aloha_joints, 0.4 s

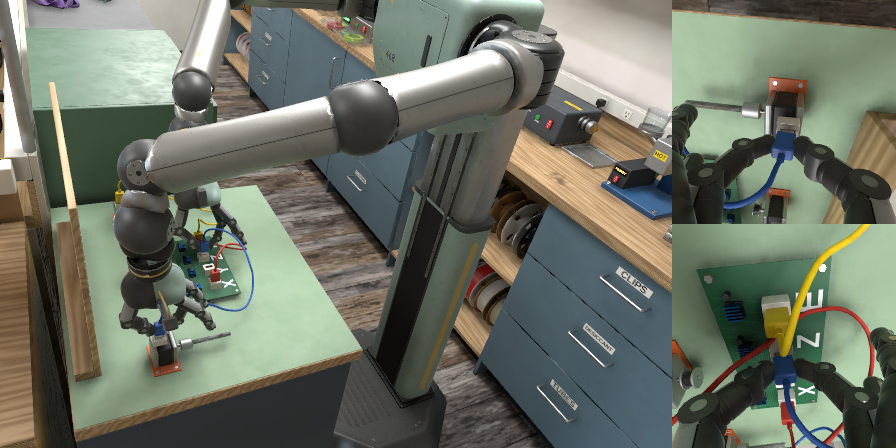R joints 91 16 -122 85 -44 11 -18, 532 -18 53, -6 27 -96, -100 0 6, 11, tips 0 -15 144, 23 77 146, 0 14 146, -23 77 146. L joints 87 16 -117 41 -68 28 -60, 667 219 85, -8 -15 -99, 100 0 -8, 11, tips 0 15 144, 23 -78 145, 0 -14 146, -23 -78 145. Torso joints 858. Base. Camera 769 858 755, -44 -70 -56, -89 44 15
[1.515, 0.284, -2.042, 0.723, -1.185, 0.485, -1.048, 0.09, 0.000, 0.015, 0.144, 0.023, -0.078, 0.145, 0.000, -0.014, 0.146, -0.023, -0.078, 0.145, 1.584, 0.281, -2.133, 1.489, -0.776, 0.195, -0.315, 0.09, 0.000, -0.015, 0.144, 0.023, 0.077, 0.146, 0.000, 0.014, 0.146, -0.023, 0.077, 0.146, 0.858, 0.000, 0.000, 0.000]

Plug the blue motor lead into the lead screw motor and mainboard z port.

[1.505, 0.253, -2.073, 0.666, -1.195, 0.522, -1.063, 0.00, 0.000, -0.010, 0.130, 0.023, -0.077, 0.145, 0.000, 0.024, 0.122, -0.023, -0.078, 0.145, 1.580, 0.276, -2.137, 1.474, -0.782, 0.209, -0.319, 0.00, 0.000, 0.010, 0.131, 0.023, 0.078, 0.145, 0.000, -0.025, 0.121, -0.023, 0.077, 0.146, 0.858, 0.000, 0.000, 0.000]
